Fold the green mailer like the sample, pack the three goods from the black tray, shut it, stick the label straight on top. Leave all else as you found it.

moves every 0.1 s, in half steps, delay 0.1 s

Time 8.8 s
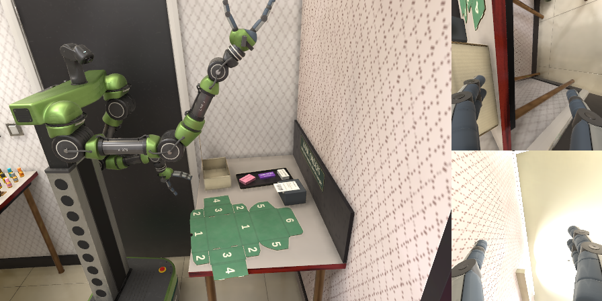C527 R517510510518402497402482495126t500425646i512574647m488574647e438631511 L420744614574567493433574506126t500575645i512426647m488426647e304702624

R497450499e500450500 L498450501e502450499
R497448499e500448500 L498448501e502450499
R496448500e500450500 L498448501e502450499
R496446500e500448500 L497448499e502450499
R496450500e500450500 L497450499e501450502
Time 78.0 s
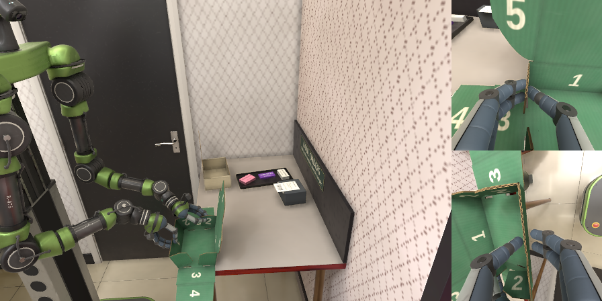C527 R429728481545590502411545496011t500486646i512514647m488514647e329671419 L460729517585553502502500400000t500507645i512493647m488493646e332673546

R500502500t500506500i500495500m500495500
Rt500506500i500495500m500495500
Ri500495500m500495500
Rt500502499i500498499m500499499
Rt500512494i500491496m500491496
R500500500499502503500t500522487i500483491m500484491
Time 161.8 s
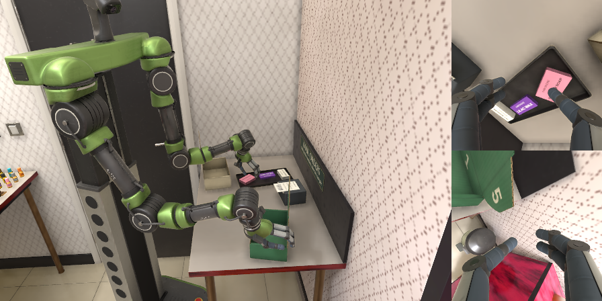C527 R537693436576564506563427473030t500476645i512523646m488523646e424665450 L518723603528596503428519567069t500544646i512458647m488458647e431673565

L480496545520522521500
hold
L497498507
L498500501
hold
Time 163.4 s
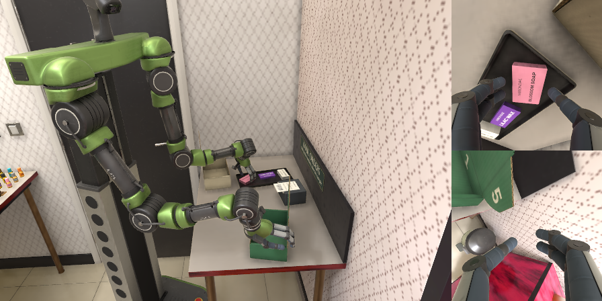C527 R537693436576564506563427473030t500476645i512523646m488523646e424665450 L514735613517598511435503576069t500544646i512458647m488458647e434673566

L497520499
hold
L500506500
hold
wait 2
Lt500495500i500505500m500505500
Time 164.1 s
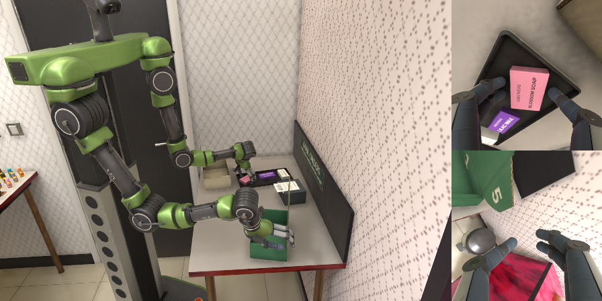C527 R537693436576564506563427473030t500476645i512523646m488523646e424664450 L514738613517598511435503576069t500544646i512458647m488458647e434673566

hold
Lm500505500
Lt500495500i500505500m500505500
Lt500495500i500505500m500505500
Lt500495500i500505500m500505500
Lt500495500i500505500m500505500
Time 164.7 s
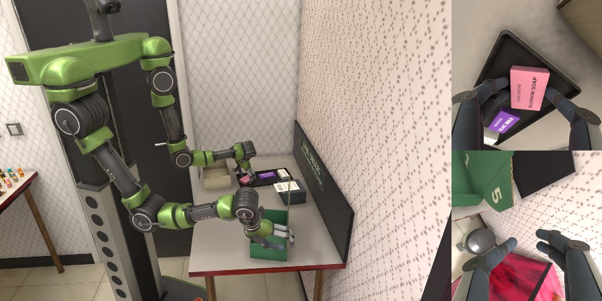C527 R537693436576564506563427473030t500476645i512523646m488523646e424664450 L514738613517598511435503576056t500537646i512463647m488465647e434673566

Lt500495500i500505500m500505500
Lt500499500i500505500m500501500
Li500505500
Li500505500
Lt500499500i500501500
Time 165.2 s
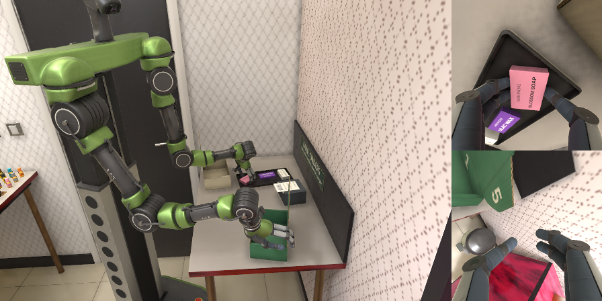C527 R537693436576564506563427473030t500476645i512523646m488523646e424664450 L514738613517598511435503576051t500536646i512467647m488467647e434673566

Lt500493499i500504500m500505499
Lt500487497i500508498m500510498
Lt500484496i500511498m500512497
Lm500512497
L496494500t500486497i500512498m500513497
L496482500
L497466499
L497450499502500499500
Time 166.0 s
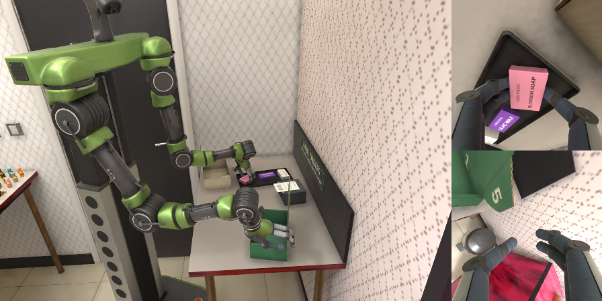C527 R537693436576564506563427473030t500476645i512523646m488523646e424665450 L514737613517598511435503576048t500533645i512468646m488468647e434673566

L497440499
L497432499
L497442499
L499464498
hold
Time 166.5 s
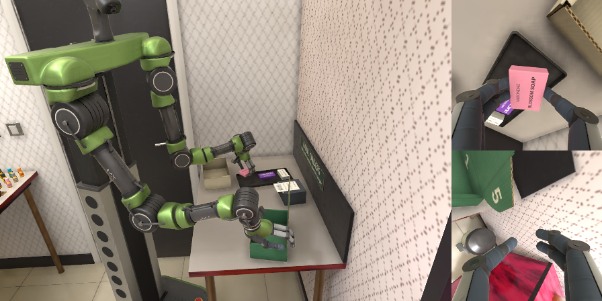C527 R537693436576564506563427473030t500476645i512523646m488523646e424665450 L514724613518598512435503576048t500533645i512468646m488468647e433673565

hold
hold
L508488455502520496500
L519476411505540492500
L521466377504552491500
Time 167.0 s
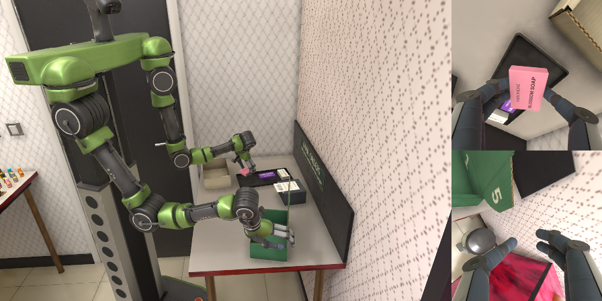C527 R537693436576564506563427473030t500476645i512523646m488523646e424665450 L515723609519597511440503580048t500533645i512468646m488468647e432673565

L517460370503550489500
L512458369503546489500
L508456371503542489500
L508456371501538490500
L505458370500536493500
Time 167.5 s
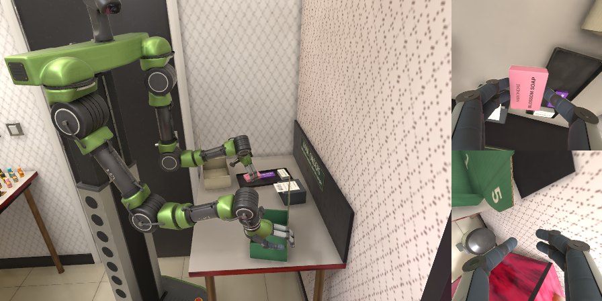C527 R537693436576564506563427473030t500476645i512523646m488523646e424665450 L519714580530595506472503596048t500533645i512468646m488468647e422673563

L504460369500534493500
L506464368500532493500
L507470365499530494500
L510476365500528496500
L511486364499526498500
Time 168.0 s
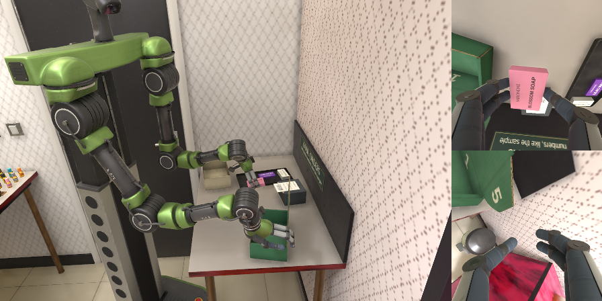C527 R537693436576564506563427473030t500476645i512523646m488523646e424664450 L521706550535594499497502600048t500533645i512468646m488468647e422673564

L516496364500524500500
L521510365501522502500
L527526371500520504500
L532546380500516507500
L539562390500512512500
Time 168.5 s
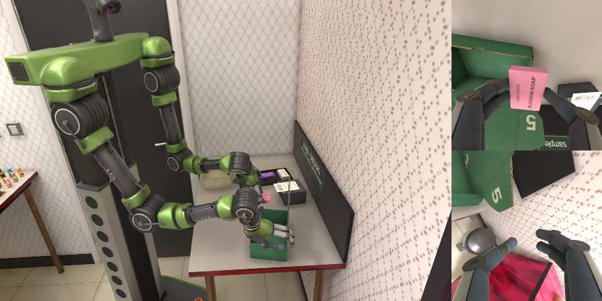C527 R537693436576564506563427473030t500476645i512523646m488523646e424665450 L526708521533594494514501599048t500533645i512468646m488468647e434673557

L545578405501508513500
L548588422500506516500
L545590440499504514500
L538580458499502514500
L524566478
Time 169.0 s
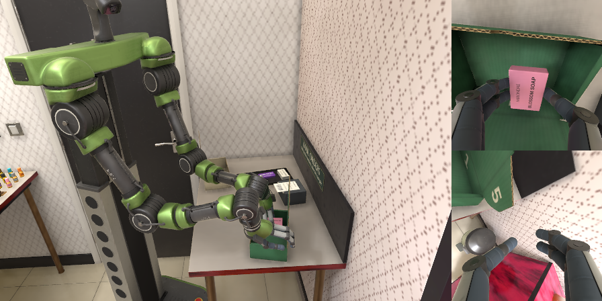C527 R537693436576564506563427473030t500476645i512523646m488523646e424665450 L536727501523597494519502598048t500533645i512468646m488468647e450668543

L509550492
L500538500
L497530502
L498522501
L498516501
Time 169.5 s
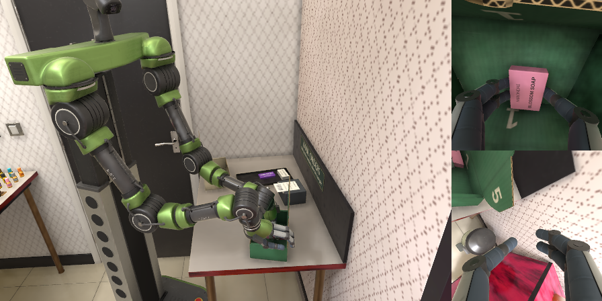C527 R537693436576564506563427473030t500476645i512523646m488523646e424665450 L538737500520598494519502598048t500533645i512468646m488468647e457665538

L500508500
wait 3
Lt500493499i500506499m500507499
Lt500501500i500501500m500501500
Lt500501500i500498500m500498500
Lt500502500i500497500m500497500
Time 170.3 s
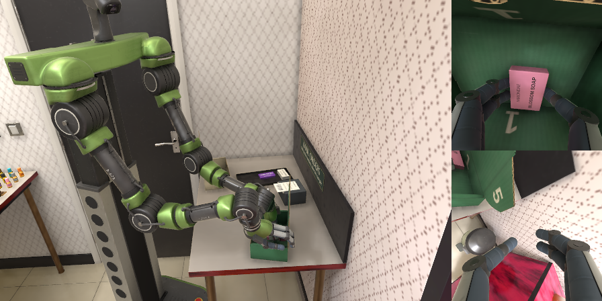C527 R537693436576564506563427473030t500476645i512523646m488523646e424665450 L538739499520598493519503598050t500535645i512468646m488468647e457664538

Lt500503500i500495500m500496500
Lt500504500m500496500
Lt500504500i500495501
Lt500504500
Li500495501
Lt500503500i500495501
Li500495501
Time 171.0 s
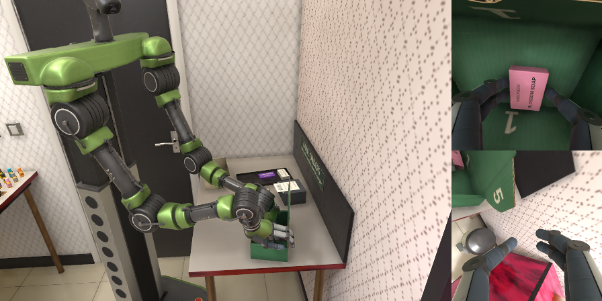C527 R537693436576564506563427473030t500476645i512523646m488523646e424665450 L538739499520598493519503598058t500539645i512464646m488463647e457664538

L497502502i500495501
L497500502i500495501
L495498503t500500501
L497492502t500498500
L497484502t500498500
